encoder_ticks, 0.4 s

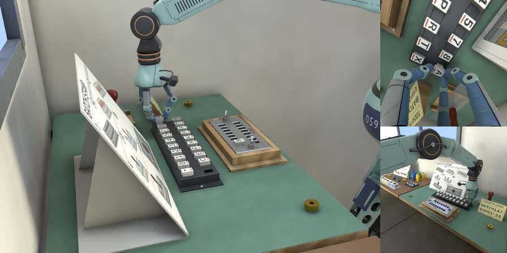R joints 19 61 46 3 66 -17, 634 -223 874, 1 0 -100, 100 -6 1, 19, tips 0 -31 148, 9 6 147, -9 6 147. Torso joints 283. Base. Camera 880 904 1307, -27 -88 -38, -95 32 -5
2263,2747,2567,2081,2795,1860,19,0,-31,148,9,6,147,-9,6,147,283,0,0,2048

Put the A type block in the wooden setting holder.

2242,2643,2716,2079,2750,1880,4,0,-26,146,8,3,146,-8,3,146,283,0,0,2048
